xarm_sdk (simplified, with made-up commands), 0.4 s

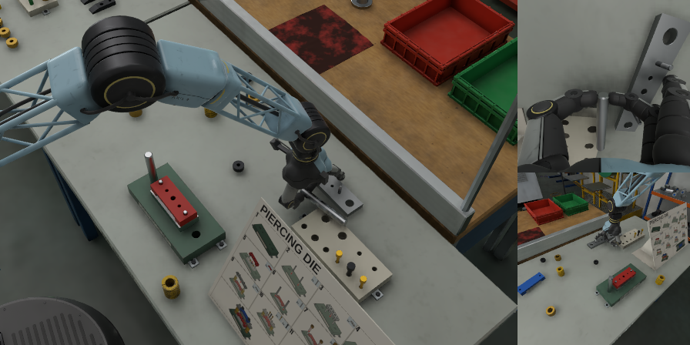R 865 -105 877, 8 3 -100, 94 34 9, 14, tips 0 -21 157, 30 106 171, 0 16 159, -30 102 173. Base. Camera 389 -820 2118, 26 54 -80, 90 -43 0
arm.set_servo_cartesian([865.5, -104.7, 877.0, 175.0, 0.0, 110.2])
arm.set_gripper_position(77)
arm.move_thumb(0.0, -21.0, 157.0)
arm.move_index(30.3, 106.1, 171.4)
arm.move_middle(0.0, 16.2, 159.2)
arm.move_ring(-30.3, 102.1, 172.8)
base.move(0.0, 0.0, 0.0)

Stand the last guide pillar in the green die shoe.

arm.set_servo_cartesian([859.2, -99.2, 884.4, 174.9, 0.0, 110.2])
arm.set_gripper_position(0)
arm.move_thumb(0.0, -12.9, 153.1)
arm.move_index(30.3, 104.8, 171.3)
arm.move_middle(0.0, 4.3, 152.7)
arm.move_ring(-30.3, 94.3, 176.3)
